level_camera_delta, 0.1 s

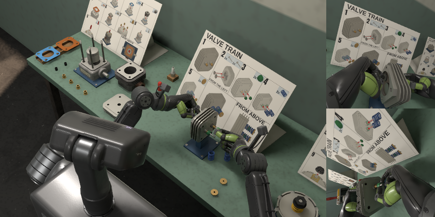R 186 1015 901, -74 6 67, 54 64 55, 5, tips 17 32 107, 18 61 108, 7 43 74, -10 40 66, -21 39 60. L 130 1011 955, 70 56 -44, -52 -1 -85, 0, tips 21 -44 80, 17 -48 125, 6 -44 74, -10 -40 66, -22 -39 60. Base. Camera 1127, 0 71 70, 100 0 0

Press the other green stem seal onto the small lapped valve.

R500500500500500500497t500501500i501496500m500499499r500500500l500500499 L501500499500500500500t500500500i500502500m500500500r500500500l500500500 B500500500
